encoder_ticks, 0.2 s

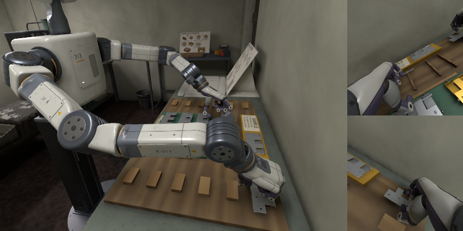R joints 65 26 -39 40 60 -58 0, 777 -301 885, -2 24 -97, 100 6 -1, 16, tips 17 25 107, 17 69 108, 6 43 74, -10 40 66, -22 39 60. L joints 77 31 -89 90 43 -51 74, 666 50 907, 11 -26 -96, -99 7 -13, 37, tips 15 -11 113, 15 -82 114, 6 -44 74, -10 -40 66, -21 -40 59. Torso joints 678. Base. Camera 669 -704 1296, -23 86 -45, 97 22 -6
2783,2347,1601,2507,2735,1384,2046,16,17,25,107,17,69,108,6,43,74,-10,40,66,-22,39,60,2927,2404,1036,3073,2539,1463,2886,37,15,-11,113,15,-82,114,6,-44,74,-10,-40,66,-21,-40,59,678,0,0,2048

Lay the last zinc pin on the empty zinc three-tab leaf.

2783,2346,1601,2505,2735,1384,2044,17,17,25,107,17,69,108,6,43,74,-10,40,65,-21,39,60,2931,2336,1036,2914,2580,1532,2807,37,15,-11,113,15,-82,114,6,-44,74,-10,-40,65,-22,-40,59,678,0,0,2048
